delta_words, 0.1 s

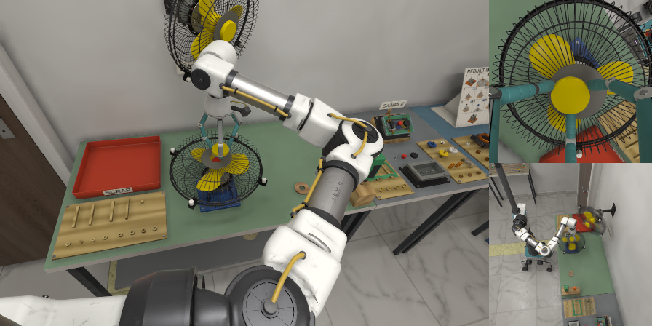R -46 567 607, 1 100 0, -81 1 -58, 50, tips 0 -31 199, 27 16 200, -27 16 199. Base. Camera 1601, 4 72 69, 100 -6 0

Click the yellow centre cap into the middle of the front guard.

R left 12 down 1 near 6 tipaway 0 close 15t500513497i482489495m518489495 B500500500
